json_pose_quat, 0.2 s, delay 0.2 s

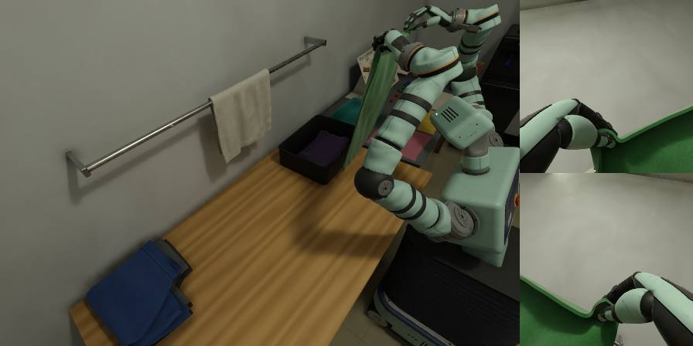R 486 -115 1371, 64 54 -54, 64 0 77, 0, tips 10 40 104, 17 49 106, 4 50 106. L 484 104 1373, 65 -52 -55, -64 0 -77, 0, tips 11 -40 104, 18 -48 106, 4 -50 107. Base. Camera 196 887 1644, 54 -50 -68, -73 -67 -9
{"right": {"position": [0.486, -0.115, 1.371], "rotation": [0.108, 0.531, 0.700, 0.465], "gripper": 0.000, "thumb": [0.010, 0.040, 0.104], "index": [0.017, 0.049, 0.106], "middle": [0.004, 0.050, 0.106]}, "left": {"position": [0.484, 0.104, 1.373], "rotation": [0.114, -0.536, 0.697, -0.462], "gripper": 0.000, "thumb": [0.011, -0.040, 0.104], "index": [0.018, -0.048, 0.106], "middle": [0.004, -0.050, 0.107]}, "base": [0.000, 0.000, 0.000]}

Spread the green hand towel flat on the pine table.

{"right": {"position": [0.485, -0.113, 1.372], "rotation": [0.109, 0.531, 0.700, 0.465], "thumb": [0.018, 0.071, 0.087], "index": [0.017, 0.027, 0.095], "middle": [0.004, 0.038, 0.100]}, "left": {"position": [0.482, 0.107, 1.374], "rotation": [0.114, -0.537, 0.696, -0.463], "thumb": [0.018, -0.072, 0.087], "index": [0.016, -0.026, 0.095], "middle": [0.004, -0.036, 0.100]}, "base": [-0.021, 0.045, 0.002]}
